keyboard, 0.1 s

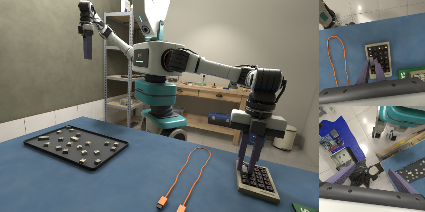R -415 -9 986, 0 100 0, 51 0 -86, 128. L 280 279 431, 0 100 0, 92 0 -38, 19. Camera 316, 2 25 97, 100 -8 0

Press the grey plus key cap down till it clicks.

L> d1 r2 w1
